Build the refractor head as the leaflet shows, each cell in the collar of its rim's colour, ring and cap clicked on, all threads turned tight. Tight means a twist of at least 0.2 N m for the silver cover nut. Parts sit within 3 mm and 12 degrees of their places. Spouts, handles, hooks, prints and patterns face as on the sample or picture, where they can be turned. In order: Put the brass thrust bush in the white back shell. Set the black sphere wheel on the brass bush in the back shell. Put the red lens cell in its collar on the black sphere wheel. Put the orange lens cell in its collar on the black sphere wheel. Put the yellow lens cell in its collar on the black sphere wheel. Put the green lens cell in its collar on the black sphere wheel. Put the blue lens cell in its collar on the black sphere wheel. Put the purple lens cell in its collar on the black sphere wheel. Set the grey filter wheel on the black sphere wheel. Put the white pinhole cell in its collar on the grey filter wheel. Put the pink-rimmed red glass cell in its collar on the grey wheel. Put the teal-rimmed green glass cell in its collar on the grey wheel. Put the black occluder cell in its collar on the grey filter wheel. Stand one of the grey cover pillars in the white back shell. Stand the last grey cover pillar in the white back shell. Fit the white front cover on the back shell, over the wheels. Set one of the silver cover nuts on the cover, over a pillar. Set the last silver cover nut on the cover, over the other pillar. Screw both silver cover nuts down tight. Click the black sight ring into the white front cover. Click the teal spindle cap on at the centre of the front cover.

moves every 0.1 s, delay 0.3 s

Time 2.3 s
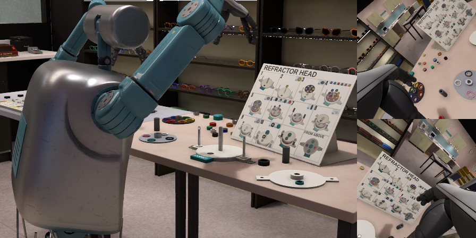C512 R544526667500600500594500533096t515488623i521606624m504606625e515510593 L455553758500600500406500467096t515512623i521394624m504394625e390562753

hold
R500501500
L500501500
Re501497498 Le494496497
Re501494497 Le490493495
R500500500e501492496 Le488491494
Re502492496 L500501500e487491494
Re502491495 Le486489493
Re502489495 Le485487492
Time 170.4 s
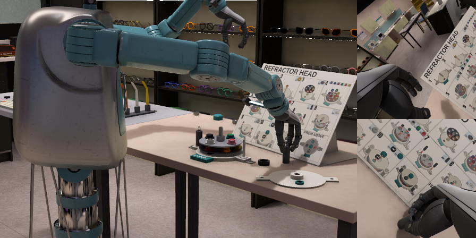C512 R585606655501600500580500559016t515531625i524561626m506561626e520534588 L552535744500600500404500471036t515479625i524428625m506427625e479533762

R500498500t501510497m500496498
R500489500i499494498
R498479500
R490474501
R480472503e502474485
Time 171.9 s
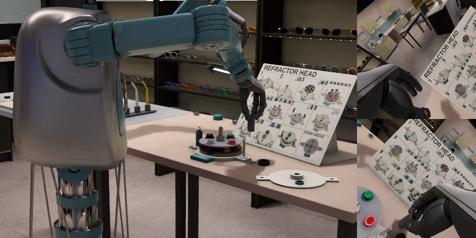C512 R555583659501600500581500559013t515533624i524561626m507561625e520513576 L552535744500600500404500471036t515479625i524428625m506427625e479534762

R500501500i499494498
hold
hold
hold
R500503499503500501500
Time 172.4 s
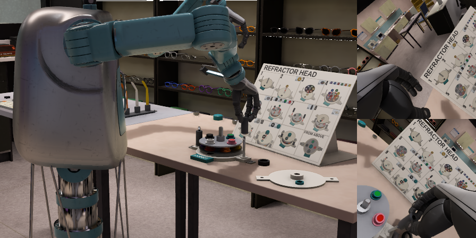C512 R552584660500600500581500559013t515533624i524561626m506561625e520513576 L552535744500600500404500471036t515479625i524428625m506427625e479533762

R499507498505500501500
R499510498504500500500
R500509499
R500505500
hold
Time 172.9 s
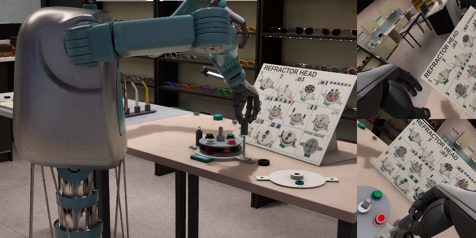C512 R552586659499600504580499559013t515533624i524561626m506561625e520515574 L552535744500600500404500471036t515479625i524428625m506427625e479533762

hold
hold
R500511500
R500522500
R500529500
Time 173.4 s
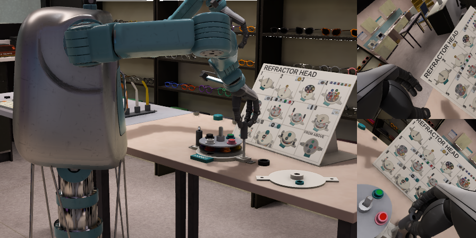C512 R552588659500600505581498559013t515533624i524561626m506561625e520517573 L552535744500600500404500471036t515479625i524428625m506427625e479533762

R500528500e501517505
R500522500t501509498m501497499e500512503
R500514500t501507498i499495498m500498499e500508502
R500507500t500502500i500498500m500499500
Rt501500500i500501500m499500500
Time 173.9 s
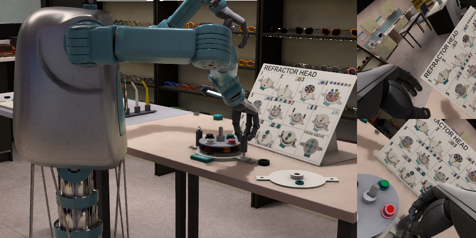C512 R552600659499600505580498559013t515533624i524561626m506561625e521524575 L552535744500600500404500471036t515479625i524428625m506427625e479533762

Rt500499500i500502500m500501500
Rt500499500i500502500m500502500
Rt500498500i500503500m500503500
Rt500495500i500507500m500506500
Rt500494500m500507500
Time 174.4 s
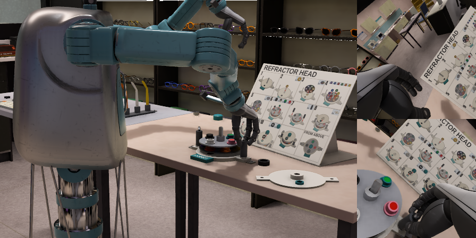C512 R552603659500600505580497559017t515531625i524563626m506563625e521526576 L552535744500600500404500471036t515479625i524428625m506427625e479533762

Ri499505500m501505500
Rt500497500
hold
hold
Ri500499500
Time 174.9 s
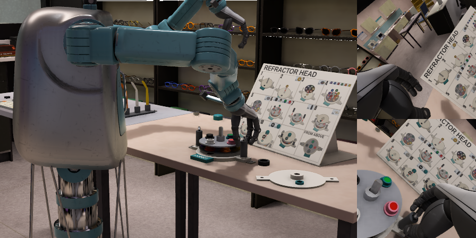C512 R552603659500600505580497559031t515524625i524570626m507570625e521526576 L552535744500600500404500471036t515479625i524428625m506427625e479533762

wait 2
R500490500
R500479499
R503472495500499500500
R507472490500498500500t500498500i500502500m500502500
R515483480499495500500t500493500i500507500m500507500
R522496469499493500500e495489478
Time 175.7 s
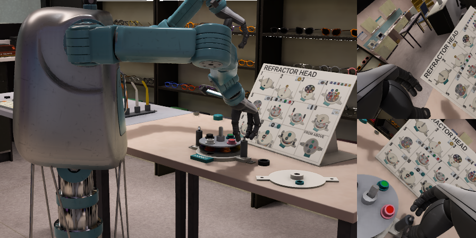C512 R553596658500600505580497560031t515524625i524569626m507570625e520522574 L552535744500600500404500471036t515479625i524428625m506427625e479533762

R527507461499492500500
R529512458499491500500
R530515456499490500500
R531515456498490500500
R531515457498490499500
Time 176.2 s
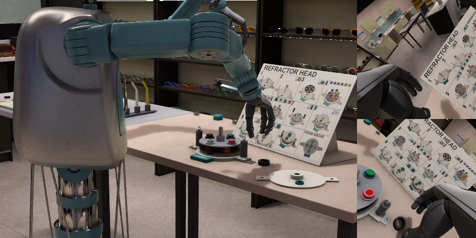C512 R564594642499600503572498569044t515517625i524576626m507577625e518518563 L552535744500600500404500471036t515479625i524428625m506427625e479534762

R529514459499491499500
R525513463499492499500
R520511470499493499500
R514507480499495499500
R509504487499496500500
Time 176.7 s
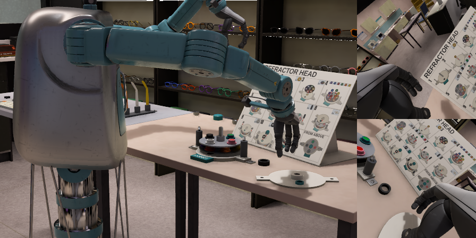C512 R579601619499600501560500580044t515517625i524576626m507577625e515529555 L552535744500600500404500471036t515479625i524428625m506427625e479534762

R504502494
hold
hold
hold
hold
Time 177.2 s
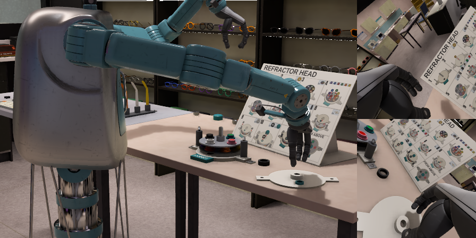C512 R584603613499600500555500583044t515517625i524576626m507577625e515534555 L552535744500600500404500471036t515479625i524428625m506427625e479533762

hold
R500500501
hold
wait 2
R500507500500500499500
R500515499
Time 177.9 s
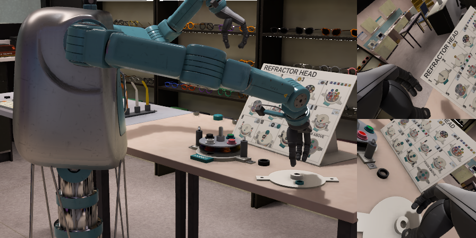C512 R584603613499600500555500583044t515517625i524576626m507577625e515534555 L552535744500600500404500471036t515479625i524428625m506427625e479533762

R500520499
R501520500t500505500i500496500m500497500
R500516500t500507500i500494500m500495500e501506505
R500510500i500493500
R501504500t500505500i500493500m500495500
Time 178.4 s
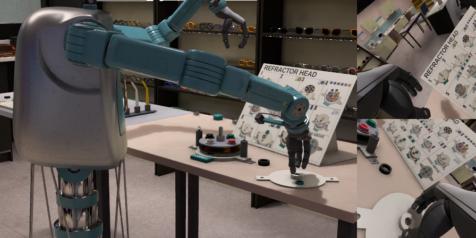C512 R584611613500600500555500583043t515518625i524576626m507576625e515539557 L552535744500600500404500471036t515479625i524428625m506427625e479533762

Rt500500499i500493500m500495500
Ri500498499m500495500
Rm500495500
Rt501500500m500495500
Rt501507499i500494499m500498499
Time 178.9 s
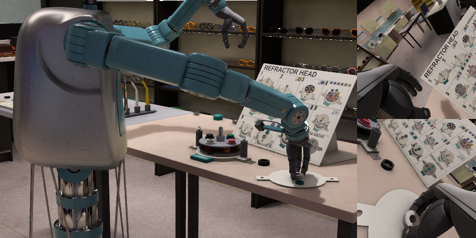C512 R584613613500600500555500583032t515521624i524568626m507569625e515539558 L552535744500600500404500471036t515479625i524428625m506427625e479534762

Rt501515497i499490498m500495497
Rt501516497
R500498500
R500489500
R499479502500501500500t501515497m499495498
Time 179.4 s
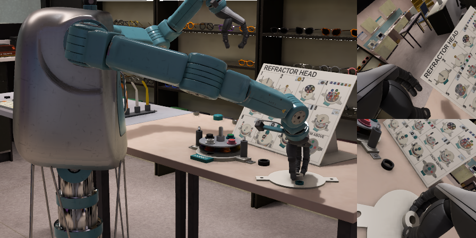C512 R584614613500600500555500583029t515522624i524566625m507567625e515539558 L552535744500600500404500471036t515479625i524428625m506427625e479534762

R493472509500503500500t502516496i499491498m499494498
R487470518500506500500t502517496m499493498
R480469527500509500500t502519495i498489497
R475468534500511500500m500492497e503454506
R474470535500511500500e503456512
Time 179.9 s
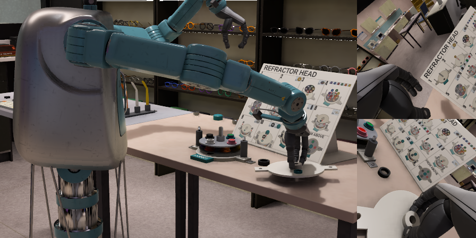C512 R582605615500600500558500582029t515523624i524566625m506567625e515534556 L552535744500600500404500471036t515479625i524428625m506427625e479534762

R474473533500511501500e501466512
R473482534501512501500
R472488538501514501500
R469491542500515501500
R468490545500515500500
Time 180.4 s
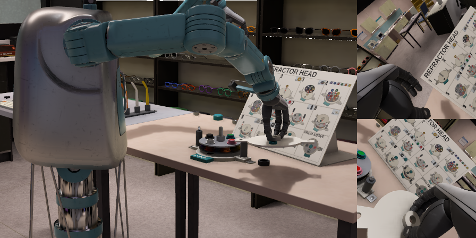C512 R568589634501600499574500568029t515523624i524566625m506567625e516512560 L552535744500600500404500471036t515479625i524428625m506427625e479533762

R467493545500515500500e506495539
R466497545501515500500e505498547
R466499544501515500500e502500551
R468500543500515500500
R472501537500513500500
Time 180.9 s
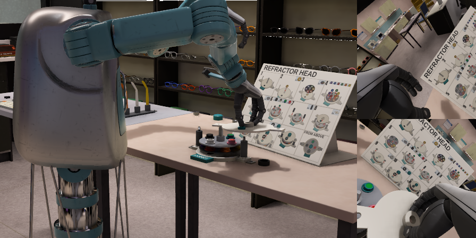C512 R552585655500600499588500548029t515523624i524566625m506567625e519509574 L552535744500600500404500471036t515479625i524428625m506427625e479533762

R476505530500510501500
R486506520500507500500
R492506511500504500500
R496504504
Re501505501
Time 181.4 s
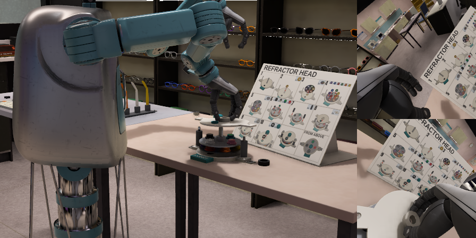C512 R537587676500600499597500525029t515523624i524566625m506567625e518512601 L552535744500600500404500471036t515479625i524428625m506427625e479533762

hold
hold
hold
hold
R500502500503501500500
